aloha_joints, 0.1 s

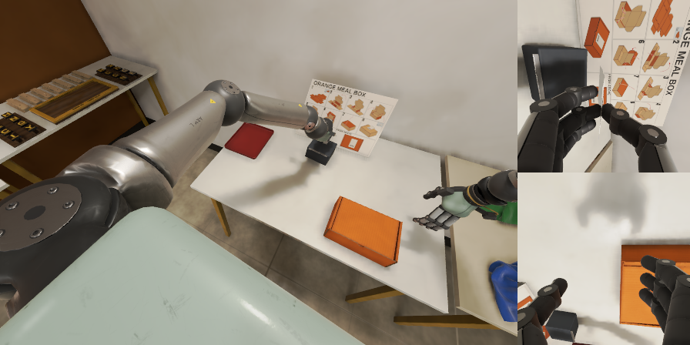R joints 92 35 -119 62 -52 20 -60, 684 -298 170, 13 20 -97, -99 -5 -14, 90, tips 0 -55 145, 23 53 147, 0 53 147, -23 52 147. L joints 83 18 -116 58 -20 -24 -56, 854 132 205, 79 -6 -61, 61 -4 79, 0, tips 0 5 143, 23 -16 146, 0 -9 143, -23 -16 146. Torso joints 847. Base. Head 32 53. Camera 121 38 786, 51 32 -80, 52 -85 0
[1.454, 0.308, -2.022, 1.014, -0.356, -0.424, -0.982, 0.00, 0.000, 0.005, 0.143, 0.023, -0.016, 0.146, 0.000, -0.009, 0.143, -0.023, -0.016, 0.146, 1.605, 0.607, -2.077, 1.076, -0.914, 0.351, -1.052, 0.72, 0.000, -0.055, 0.145, 0.023, 0.053, 0.147, 0.000, 0.053, 0.147, -0.023, 0.052, 0.147, 0.847, 0.000, 0.000, 0.000, 0.551, 0.919]

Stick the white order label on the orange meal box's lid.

[1.483, 0.320, -2.004, 1.153, -0.426, -0.522, -0.912, 0.00, 0.000, -0.002, 0.140, 0.023, -0.016, 0.146, 0.000, 0.000, 0.139, -0.023, -0.016, 0.147, 1.608, 0.609, -2.077, 1.078, -0.917, 0.352, -1.052, 0.71, 0.000, -0.054, 0.145, 0.023, 0.053, 0.147, 0.000, 0.053, 0.147, -0.023, 0.052, 0.147, 0.845, 0.000, 0.000, 0.000, 0.550, 0.919]
